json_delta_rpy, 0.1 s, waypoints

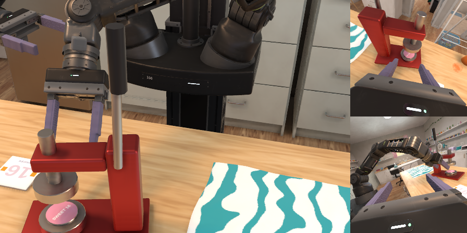R 417 -240 194, 25 97 -7, 96 -25 -8, 110. L 699 -55 112, 69 13 -71, 19 -98 1, 68. Camera 1233 286 567, -81 -22 -54, -26 97 0

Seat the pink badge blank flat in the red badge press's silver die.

{"right": {"position": {"x": 0.1, "y": 0.0, "z": -0.2}, "rotation": {"roll": -0.1, "pitch": 0.0, "yaw": 0.0}}, "left": {"position": {"x": -27.6, "y": -5.4, "z": 24.4}, "rotation": {"roll": -0.6, "pitch": 3.9, "yaw": 0.1}}}
